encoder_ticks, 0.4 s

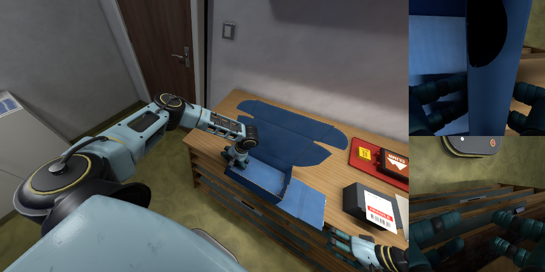R joints 49 70 -86 85 116 -53 -94, 397 -330 768, -3 50 -87, 3 87 50, 32, tips 18 -24 109, 19 24 109, -19 24 109, -19 -24 109. L joints 79 23 -107 81 78 -75 -28, 486 123 818, 1 16 -99, 1 99 16, 19, tips 19 18 109, 19 -18 108, -19 -18 109, -19 18 109. Torso joints 727. Base. Camera 115 41 1424, 54 37 -76, 56 -83 0
2608,2849,1071,3009,3364,1442,981,32,18,-24,109,19,24,109,-19,24,109,-19,-24,109,2946,2314,827,2975,2932,1195,1731,19,19,18,109,19,-18,108,-19,-18,109,-19,18,109,727,0,0,2048

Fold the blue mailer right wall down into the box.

2580,2758,1051,2925,3442,1498,900,33,18,-25,109,19,25,109,-19,24,109,-19,-24,109,2940,2284,812,2945,2922,1176,1738,16,19,16,108,19,-15,108,-19,-15,108,-19,15,107,726,0,0,2048
